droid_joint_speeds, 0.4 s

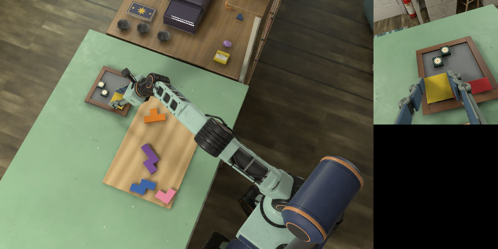R joints -21 48 -36 82 -108 -35 -67, 772 29 913, 59 17 -79, 28 -96 0, 54. Torso joints 290. Base. Camera 37 650 2660, 23 -36 -90, -79 -61 4

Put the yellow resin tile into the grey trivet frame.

[0.02, 0.02, 0.04, 0.03, 0.05, 0.04, -0.07, 0.67, 0.000, 0.000, 0.000, 0.000]
